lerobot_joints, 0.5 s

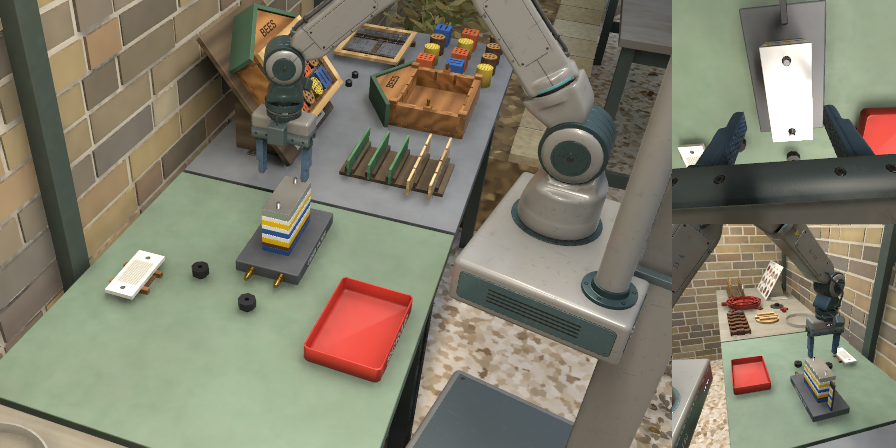R joints -6 34 21 101 -15 48 -70, 541 189 185, 0 1 -100, -97 -23 0, 75. Torso joints 570. Base. Camera -135 1167 944, 40 -70 -60, -85 -52 5
{"j1.pos": -5.7, "j2.pos": 34.1, "j3.pos": 20.9, "j4.pos": 100.8, "j5.pos": -15.1, "j6.pos": 48.0, "j7.pos": -70.0, "grip.pos": 68, "t1.pos": 570.3, "forward.pos": 0.0, "left.pos": 0.0, "turn_left.pos": 0.0}

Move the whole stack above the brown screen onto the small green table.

{"j1.pos": -5.1, "j2.pos": 35.0, "j3.pos": 20.3, "j4.pos": 102.7, "j5.pos": -15.9, "j6.pos": 45.4, "j7.pos": -70.2, "grip.pos": 68, "t1.pos": 570.3, "forward.pos": 0.0, "left.pos": 0.0, "turn_left.pos": 0.0}
